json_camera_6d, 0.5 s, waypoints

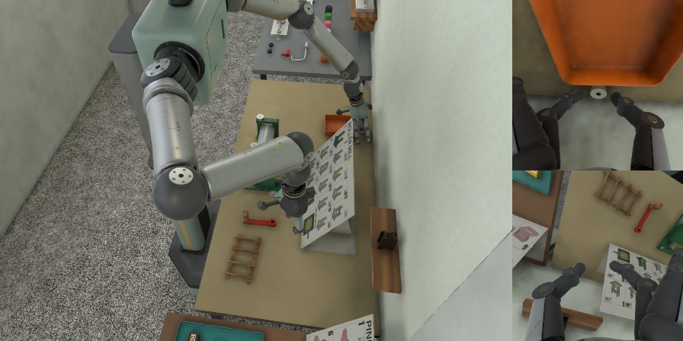R 102 143 1094, 5 62 78, -32 -73 60, 36, tips 0 -28 145, 23 102 129, 0 26 147, -23 102 129. L 478 -192 1713, 38 63 68, 18 -77 61, 39, tips 0 29 145, 23 -102 129, 0 -27 147, -23 -102 129. Base. Camera 1277, -5 -62 -78
{"right": {"position": [0.102, 0.143, 1.094], "rotation": [-0.947, 0.275, -0.163, -0.317, -0.733, 0.602], "gripper": 0.036, "thumb": [0.000, -0.028, 0.145], "index": [0.023, 0.102, 0.129], "middle": [0.000, 0.026, 0.147], "ring": [-0.023, 0.102, 0.129]}, "left": {"position": [0.478, -0.192, 1.713], "rotation": [-0.907, 0.109, 0.408, 0.181, -0.772, 0.610], "gripper": 0.039, "thumb": [0.000, 0.029, 0.145], "index": [0.023, -0.102, 0.129], "middle": [0.000, -0.027, 0.147], "ring": [-0.023, -0.102, 0.129]}, "base": [0.000, 0.000, 0.000]}

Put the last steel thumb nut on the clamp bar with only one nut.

{"right": {"position": [0.102, 0.144, 1.094], "rotation": [-0.947, 0.275, -0.163, -0.317, -0.733, 0.602], "gripper": 0.036, "thumb": [0.000, -0.028, 0.144], "index": [0.023, 0.102, 0.129], "middle": [0.000, 0.026, 0.146], "ring": [-0.023, 0.102, 0.130]}, "left": {"position": [0.482, -0.185, 1.721], "rotation": [-0.906, 0.109, 0.409, 0.182, -0.772, 0.609], "gripper": 0.038, "thumb": [0.000, 0.029, 0.145], "index": [0.023, -0.103, 0.129], "middle": [0.000, -0.026, 0.147], "ring": [-0.023, -0.102, 0.129]}, "base": [0.000, 0.000, 0.000]}
